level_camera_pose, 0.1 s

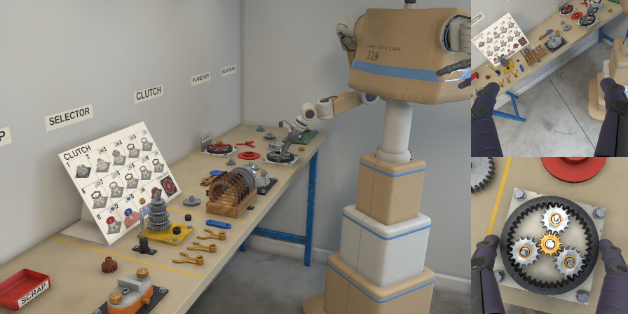R 208 621 1856, -48 87 10, 21 1 98, 126, tips 0 -74 147, 0 73 147. L 574 168 1131, -67 53 52, 73 32 61, 126, tips 0 75 146, 0 -74 147. Base. Camera 1511, 0 32 95, 100 0 0
R552655714452587510521501598126t500500500i500500500 L643542533433553552573532561126t500500500i500500500 B500500500

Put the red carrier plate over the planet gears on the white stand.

Rt500499500i500499500 L644542533
